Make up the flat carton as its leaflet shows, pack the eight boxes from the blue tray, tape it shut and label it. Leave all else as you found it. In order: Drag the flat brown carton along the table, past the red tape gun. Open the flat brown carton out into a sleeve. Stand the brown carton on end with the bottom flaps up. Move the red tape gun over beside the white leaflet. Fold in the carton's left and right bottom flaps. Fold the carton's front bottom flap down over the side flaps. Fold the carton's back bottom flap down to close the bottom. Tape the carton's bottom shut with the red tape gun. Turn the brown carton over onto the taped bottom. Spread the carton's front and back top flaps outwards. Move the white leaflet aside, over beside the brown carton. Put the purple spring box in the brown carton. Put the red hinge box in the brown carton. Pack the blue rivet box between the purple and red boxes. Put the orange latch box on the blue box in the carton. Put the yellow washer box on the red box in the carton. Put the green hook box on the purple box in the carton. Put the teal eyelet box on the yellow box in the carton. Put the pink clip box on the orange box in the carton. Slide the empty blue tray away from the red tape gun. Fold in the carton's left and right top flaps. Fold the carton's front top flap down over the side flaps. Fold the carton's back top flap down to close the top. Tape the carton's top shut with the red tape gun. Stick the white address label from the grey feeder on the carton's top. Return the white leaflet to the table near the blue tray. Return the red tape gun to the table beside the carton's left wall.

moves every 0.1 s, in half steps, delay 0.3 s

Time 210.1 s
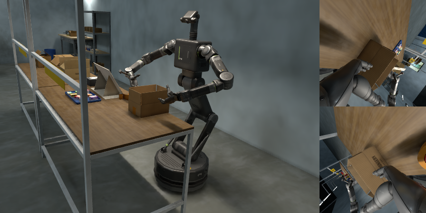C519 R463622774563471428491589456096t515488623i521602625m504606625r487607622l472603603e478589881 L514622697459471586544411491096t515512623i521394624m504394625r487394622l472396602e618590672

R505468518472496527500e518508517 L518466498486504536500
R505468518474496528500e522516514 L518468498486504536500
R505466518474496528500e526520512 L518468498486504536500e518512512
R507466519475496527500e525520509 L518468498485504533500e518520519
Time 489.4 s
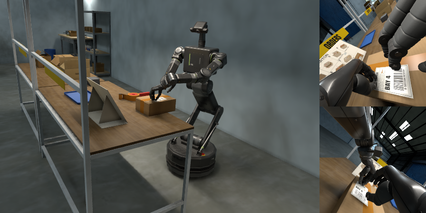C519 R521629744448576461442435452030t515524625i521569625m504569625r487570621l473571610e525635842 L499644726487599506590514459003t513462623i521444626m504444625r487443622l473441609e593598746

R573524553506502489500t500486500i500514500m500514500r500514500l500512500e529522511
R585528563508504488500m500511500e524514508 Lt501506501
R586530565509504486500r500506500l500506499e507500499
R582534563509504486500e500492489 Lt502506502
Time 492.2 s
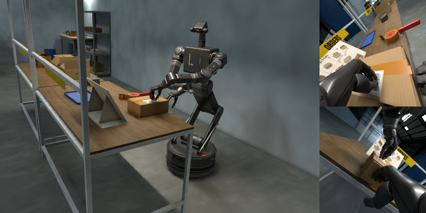C519 R529664750466591475427458447059t515509625i521584625m504584626r487585621l473587609e533642848 L498644728487599506590514459003t516462625i521444626m504444625r487443622l473441609e594599746

Rm500511499 Lt502509501
L503510503t501509501
R497494500 L504488499t501515501i500494500m500495500r500495500l500495500
R503494506 L509456492500500500500t501522501i500489500m500489500r500491500l500493500
R509492510e496498501 L522424477t500521499i500484500m500486500r500485500l499487500e527468470
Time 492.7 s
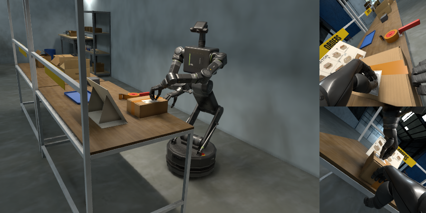C519 R528664749466591475427458447059t515509625i521584625m504584625r487585621l473587609e533642848 L499644728487599506590514459003t516462624i521444626m504444625r487443622l473441609e594599746

R515494513m500503500 L540408463499498501500t499513499i500483500m500485500r500483500l498482500
R516494512m500494500 L560412456499494501500t498505499i500487500m500486500r500486500l500485500
R516496512m500491500 L573426455500488500500m500491500
R514496512m500491500 L587446453501478499500l501497499
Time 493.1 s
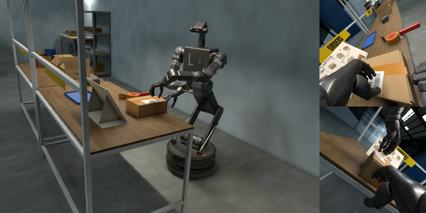C519 R529663750466591475427458447065t515509625i521584625m504594625r487585621l473587609e533642848 L501634725487599505590514459037t517484625i521431626m504432625r487431622l472431610e597596743

R514496512 L595464453501468499500
R514494515 L602478455500464500500
R512490516 L604480456500464500500e617500477
R506486519 L604478456500462500500
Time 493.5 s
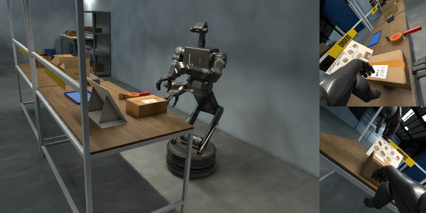C519 R532663752466591475427458447060t515509625i521584625m504586625r487585621l473587609e533642849 L517621715486599504594514470050t515486624i521421626m504421625r487421622l473419609e611592735

R502484520 L602478455500462500500
R499480520 L601480456501462499500
R498478521 L602478455501462499500
R496476520 L601478456500462500500
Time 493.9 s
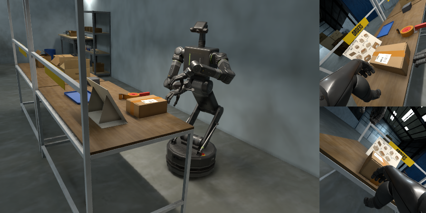C519 R534661755466591475427458447060t515509625i521584625m504585625r487585621l473587609e534643850 L537617705485599500599515495050t515486624i521421626m504421625r487421622l473418609e635593729

R496478520 L602478455500462500500
R496478520 L602478455500462500500
R496478520 L602478455501462499500e584470521
R496476520 L602478455500462500500
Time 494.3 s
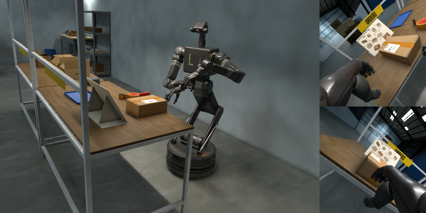C519 R533657758466591475427458447060t515509625i521584625m504585625r487585621l473587609e532644852 L558613696486599496597515522050t515486624i521421626m504421625r487421622l473418609e654591730

R496478520 L602480455500464500500
R496478520 L602480455500464500500
R496478520 L602478455501462499500
R496478517 L601478456500462497500
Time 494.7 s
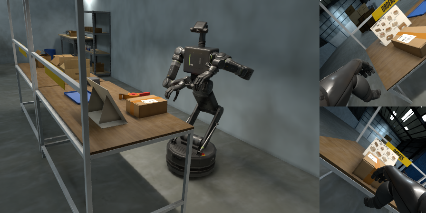C519 R533653762466591475427458447060t515509625i521584625m504585625r487585621l473587609e531644854 L579609686487599493587515546050t515486624i521421626m504421625r487421622l473418609e671586734

R497478514 L600478455499462499500
R497478511 L602478455500462500500
R497478508 L601478453500462500500
R497478508 L600480455500462500500
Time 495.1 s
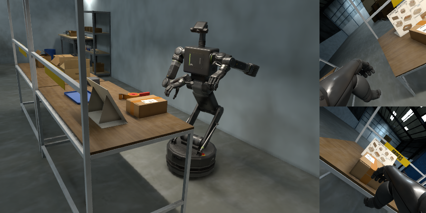C519 R532649765466591475427458447060t515509625i521584625m504585625r487585621l473587609e530644855 L600606676490599490573514567050t515486624i521421626m504421625r487421622l473418609e683580740

R497478511 L600480455500462500500
R496480517e510504505 L601478453500462497500
R496480520e515508508 L600478455500464497500
R496480520e512508508 L600478455500464500500
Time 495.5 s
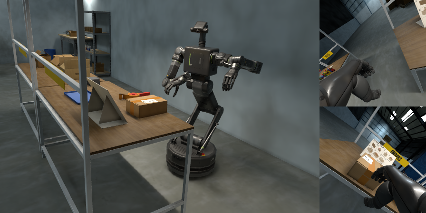C519 R532644767466591475427458447060t515509625i521584625m504585625r487585621l473587609e529644855 L620602667492599488552515584050t515486624i521421626m504421625r487421622l473418609e691575745

R495482521 L601478453500462500500
R495482521 L601478453499462499500
R496482522e508506509 L598478453499460499500
R496482522e517508509 L600480455499462499500
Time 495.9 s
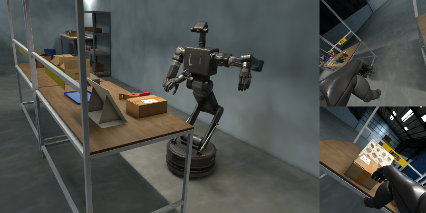C519 R532641771466591475427458447060t515509625i521584625m504585625r487585621l473587609e531645857 L641598657495599487529514595050t515486624i521421626m504421625r487421622l473418609e695573748

R496484522e519510509 L597480455500462500500
R497488514e511506503 L568486470501474499500
L529492487
R497498503
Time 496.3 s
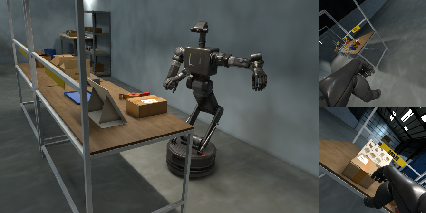C519 R531637775466591475427458447060t515509625i521584625m504585625r487585621l473587609e532646859 L662594647499599486503514599050t515486624i521421626m504421625r487421622l473418609e694573747

hold
hold
hold
hold
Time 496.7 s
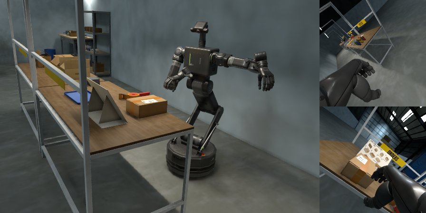C519 R531636776466591475427458447060t515509625i521584625m504585625r487585621l473587609e533647859 L669593644501599487494513599050t515486624i521421626m504421625r487421622l473418609e692574745

R497500500 L494498500
hold
R497500500 L494496500
hold
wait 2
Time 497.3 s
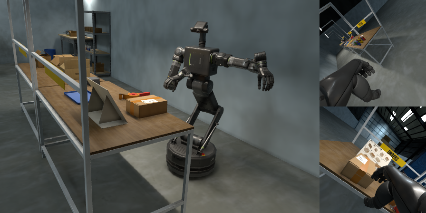C519 R531636776466591475427458447060t515509625i521584625m504585625r487585621l473587609e533647860 L668593644501599487495513599050t515486624i521421626m504421625r487421622l473418609e691574745

B501500499
B503499493
L499498501 B507497484
B511495474
B515493465
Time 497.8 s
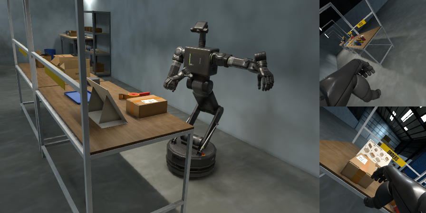C519 R531636776466590475427457447060t515509625i521584625m504585625r487585621l473587609e533647859 L668593644501599487495513599050t515486624i521421626m504421625r487421622l473418609e691574745

B519491456
B522490448
B524489442
B527487435
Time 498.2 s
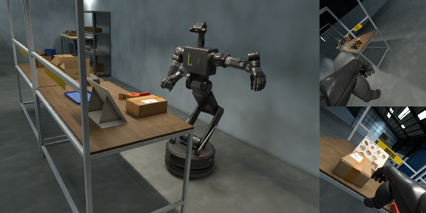C519 R522636780464590477423457452060t515509625i521584625m504585625r487585621l473587609e529647863 L649593638500599487502513599050t515486624i521421626m504421625r487421622l473418609e679574737

B530485430
B532484425
R495500501 B533484421
B534483418
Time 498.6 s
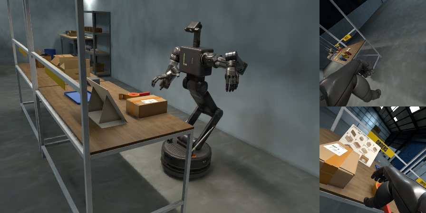C519 R500636790461590484416457466060t515509625i521584625m504585625r487585621l473587609e522647871 L602593629497599487519513597050t515486624i521421626m504421625r487421622l473418609e648574721

B534483417
B533483419
B533483419
B533483421
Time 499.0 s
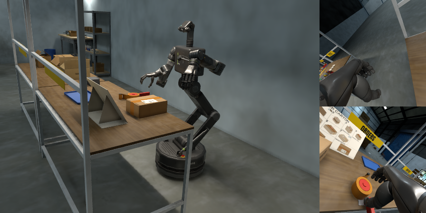C519 R474636811458591494411458486060t515509625i521584625m504585625r487585621l473587609e514647884 L535593630494599488541513590050t515486624i521421626m504421625r487421622l473418609e602574709

B531484425
B530485429
B527487435
B525489441
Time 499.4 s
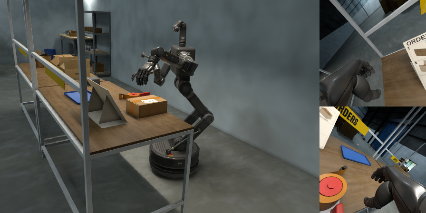C519 R452636837458591504410458508060t515509625i521584625m504585625r487585621l473587609e509647899 L469593648492599490561513578050t515486624i521421626m504421625r487421622l473418609e553574708

B522490448
B518491457
B515493465
B511495473
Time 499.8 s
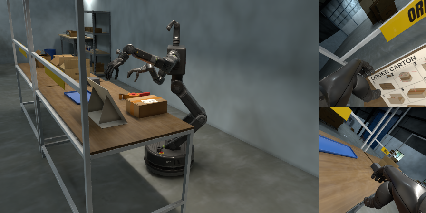C519 R440637863459591512413458526060t515509625i521584625m504585625r487585621l473587609e508647912 L419593674490599491576513564050t515486624i521421626m504421625r487421622l473418609e513574716

B507497483
L502498500500500502500 B503499493
hold
L504496501
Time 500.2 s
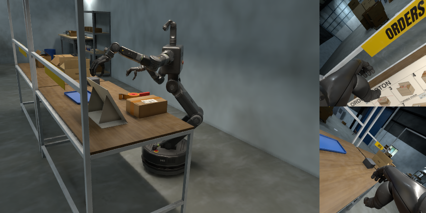C519 R436637878461591516417458535060t515509625i521584625m504585625r487585621l473587609e509647919 L394593692489599492582513556050t515486624i521421626m504421625r487421622l473418609e492574724

hold
hold
hold
hold
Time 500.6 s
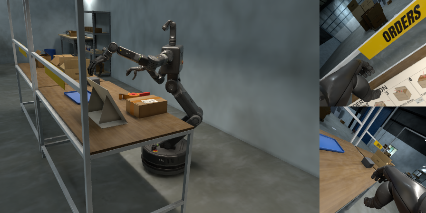C519 R436636879461591517417457536060t515509625i521584625m504585625r487585621l473587609e509647920 L391593694488599493583514555050t515486624i521421626m504421625r487421622l473418609e490574725

hold
hold
E506499
E527494
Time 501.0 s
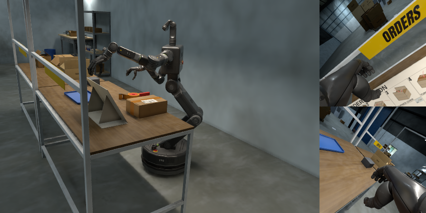C519 R436636880461591517417458536060t515509625i521584625m504585625r487585621l473587609e509647920 L391593694488599493583514555050t515486624i521421626m504421625r487421622l473418609e490574725

E559487
E593478
E620472
E634468
E634468
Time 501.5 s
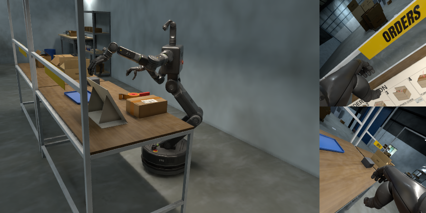C519 R436636880461591517417458536060t515509625i521584625m504585625r487585621l473587609e509647920 L391593694488599493583514555050t515486624i521421626m504421625r487421622l473418609e490574725

E618472
E590479
E554488
hold
